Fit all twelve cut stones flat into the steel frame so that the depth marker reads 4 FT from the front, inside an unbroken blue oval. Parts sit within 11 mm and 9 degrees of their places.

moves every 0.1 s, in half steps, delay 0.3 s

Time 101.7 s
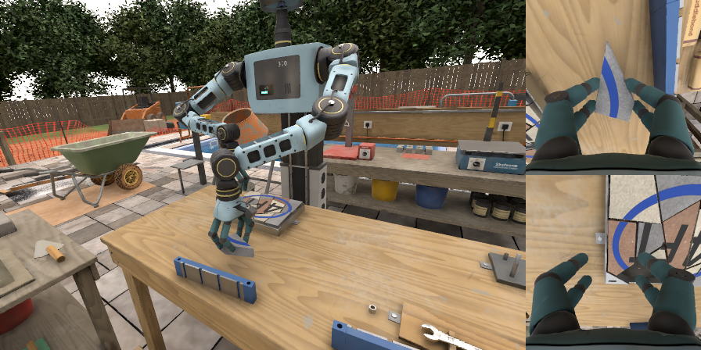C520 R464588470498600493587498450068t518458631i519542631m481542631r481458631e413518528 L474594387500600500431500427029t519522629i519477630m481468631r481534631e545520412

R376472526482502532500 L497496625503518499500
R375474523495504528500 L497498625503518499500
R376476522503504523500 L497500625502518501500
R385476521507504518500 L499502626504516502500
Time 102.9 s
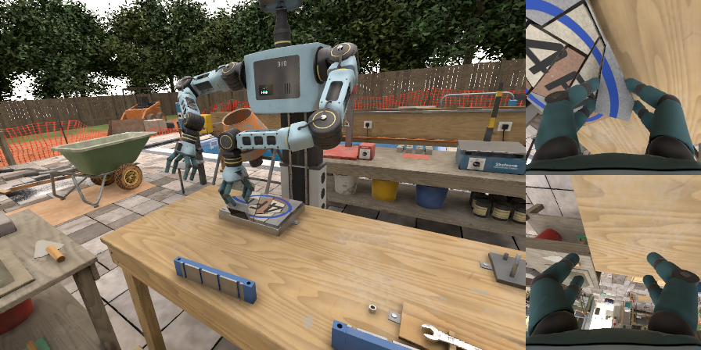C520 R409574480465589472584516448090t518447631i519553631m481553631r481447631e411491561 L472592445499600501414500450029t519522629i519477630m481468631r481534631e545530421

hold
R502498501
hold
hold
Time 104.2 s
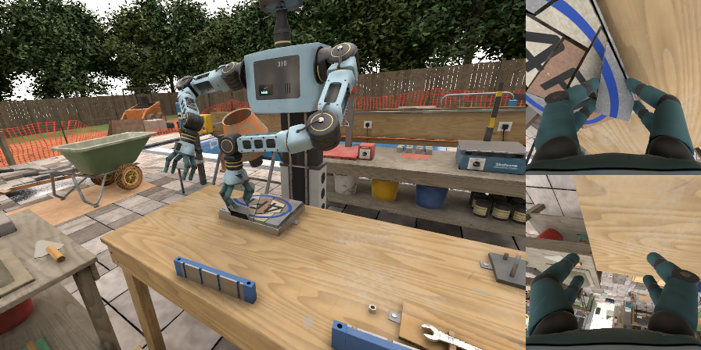C520 R409574480465589472583516447090t518447631i519553631m481553631r481447631e411490561 L472596448499600501413500450029t519522629i519477630m481468631r481534631e544531422

L504516502
L502514501
L502514501t500482494i501533484m501538485r501459485
Lt500494498i500512496m500514497r500485497
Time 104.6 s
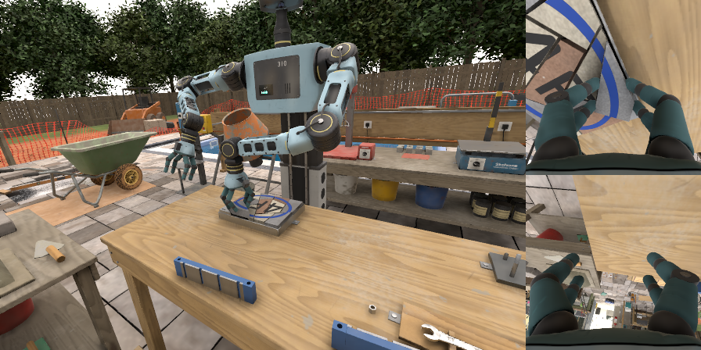C520 R409574480465589472583516447090t518447631i519553631m481553631r481447631e411490561 L472599448500600501413500450029t519522629i519477630m481468631r481534631e544532423

Lt500501500i500499500m500499500r500501500
Lt500503500i500497500m500497500r500503500
Lt500504500i500495500m500495500r500504500
Lt500513501i500485500m500490500r500509500
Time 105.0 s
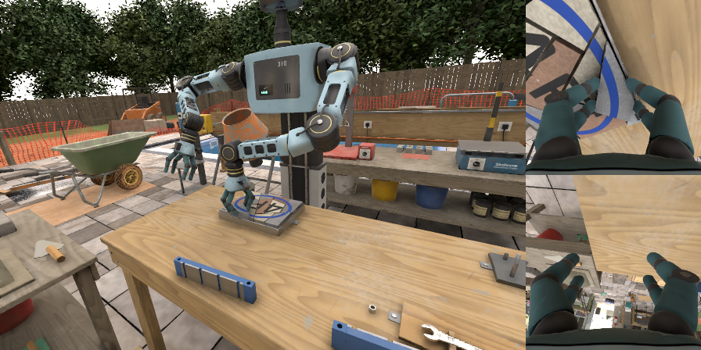C520 R409574480465589472583516447090t518447631i519553631m481553631r481447631e411490561 L472602448499600501413500450031t519523629i519476630m481468631r481535631e544532424

Li500487500m500495500r500505500
Li500491500m500499500r500499500
Lr500496500
Lr500496500
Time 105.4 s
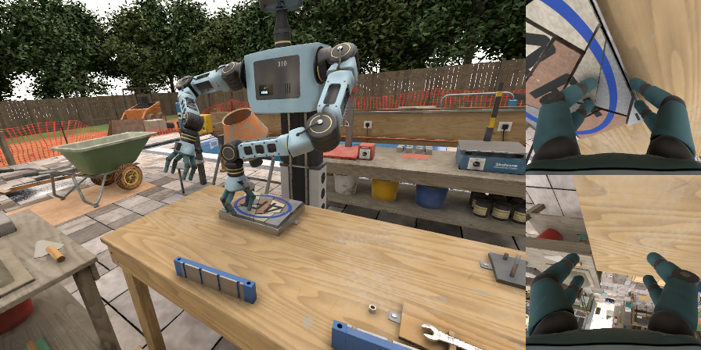C520 R409574480465589472583516447090t518447631i519553631m481553631r481447631e411490561 L472602448499600501413500450049t519532630i519467631m481461631r481542631e544532424

hold
hold
L503474499t500501501
L508450497t500504501i500497501m500497500r500502500
L522424483500500504500e530488469
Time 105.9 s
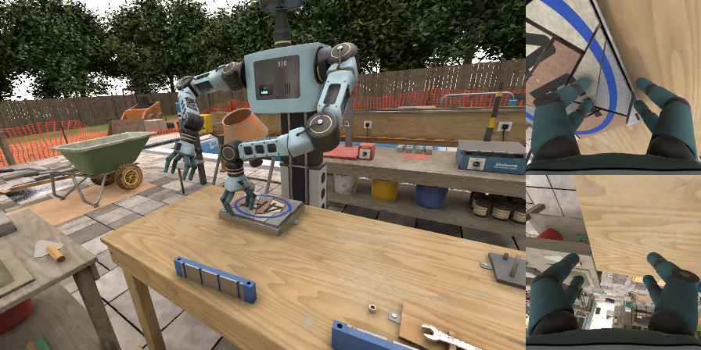C520 R409574480465589472583516447090t518447631i519553631m481553631r481447631e411490561 L472602448499600501413500450059t519538631i519462631m481461631r481539631e544532424

L545416465498500510500t500505500i500495500m500495500r500505500
L572424441493500523500i500496500
L597440424485500535500t500505500i500494500m500494500r500506500
L612460415476500546500
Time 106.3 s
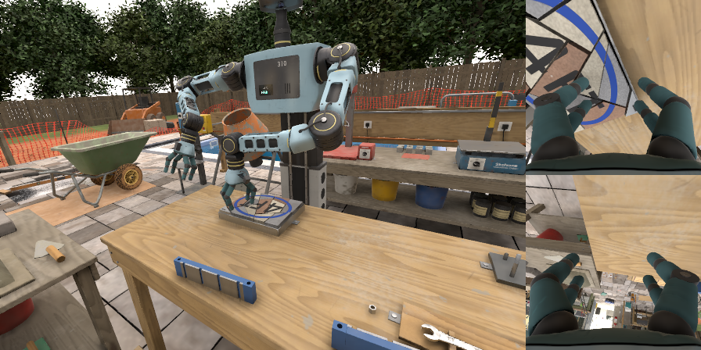C520 R409574480465589472583516447090t518447631i519553631m481553631r481447631e411490561 L474593446498600501413499450065t519541632i519459631m481459631r481540631e546531421

L620472411469500548500t499506500i500494500m500494500r500506500
L620478411467498538500
L617480413467496523500t500506500i500494500m500494500r500506500
L613482411471496507500
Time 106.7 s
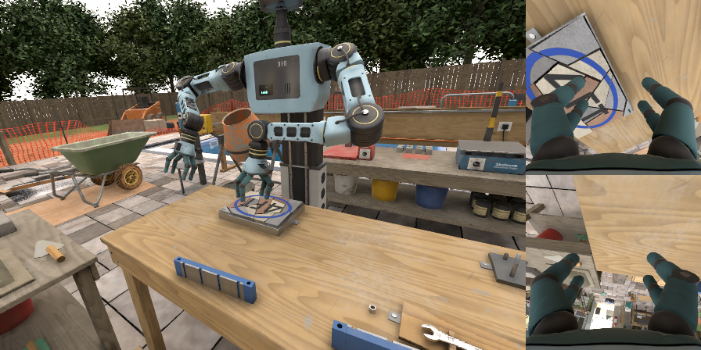C520 R409574479465589472584516447090t518447631i519553631m481553631r481447631e411490561 L489583433477597491416475451076t519546631i519454631m481454631r481546631e569527412

L612484408476496494500
L611484406480496485500r500502500
L611484406482494481500
L612484408483494480500
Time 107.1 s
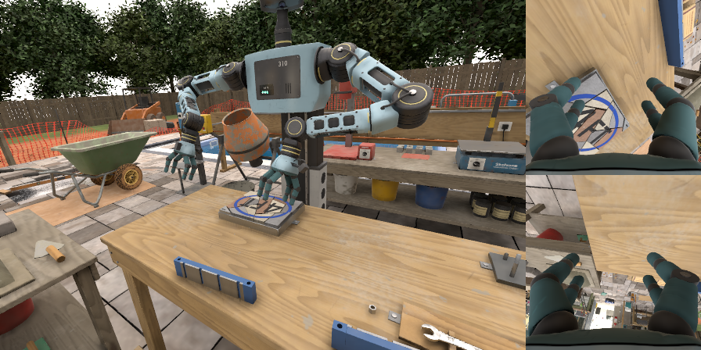C520 R409574480465589472583516447090t518447631i519553631m481553631r481447631e411490561 L508580418464590474421456456088t519552632i519448631m481448631r481551631e598517411

L611482412484494480500
L602482417486494481500
L590486425490494483500
L570490441493496486500
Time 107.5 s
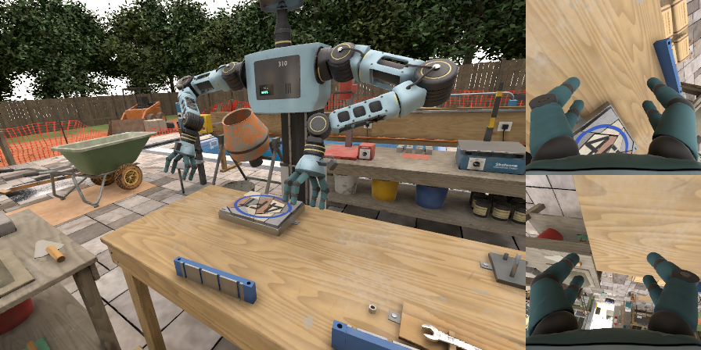C520 R409574479465589472583516447090t518447631i519553631m481553631r481447631e411490561 L528577401474590464418460459089t519553632i519447631m481447631r481553631e612503414

L553492457496496490500
L532494476
hold
L504498500498500499500
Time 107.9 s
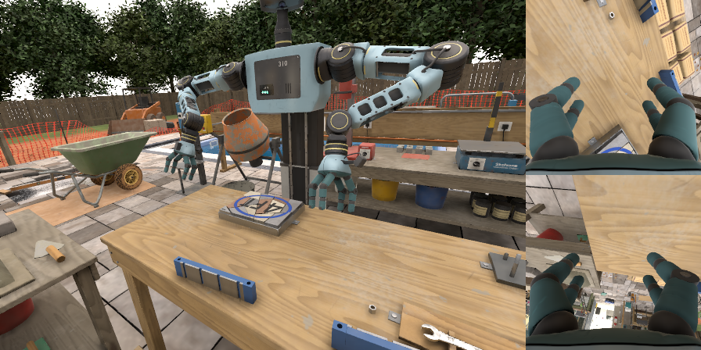C520 R409574479465589472583516447090t518447631i519553631m481553631r481447631e411490561 L543575389484589458416465459089t519553632i519447631m481447631r481553631e620493418

hold
hold
hold
hold
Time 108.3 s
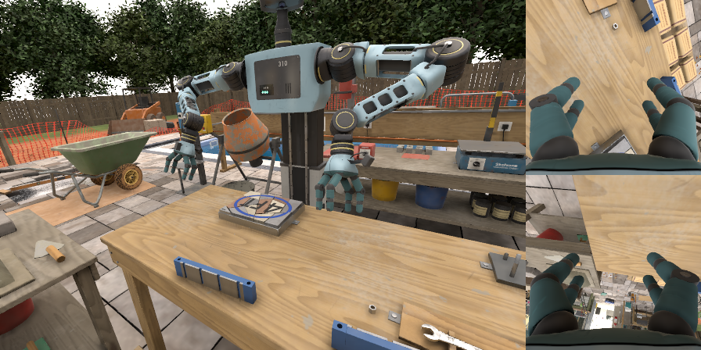C520 R409574479465589472583516447090t518447631i519553631m481553631r481447631e411490561 L546574386486589457416467458089t519553632i519447631m481447631r481553631e621491419

hold
hold
hold
hold
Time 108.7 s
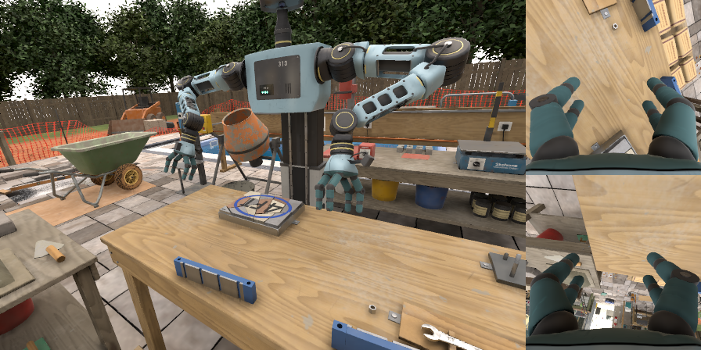C520 R409574479465589472583516447090t518447631i519553631m481553631r481447631e411490561 L545574387486589457416466458089t519553632i519447631m481447631r481553631e621491419

hold
hold
hold
hold
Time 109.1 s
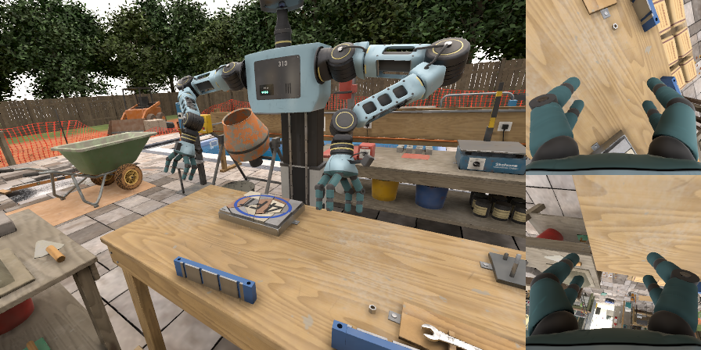C520 R409574479465589472583516447090t518447631i519553631m481553631r481447631e411490561 L545574387486589457416466458089t519553632i519447631m481447631r481553631e621491419

done
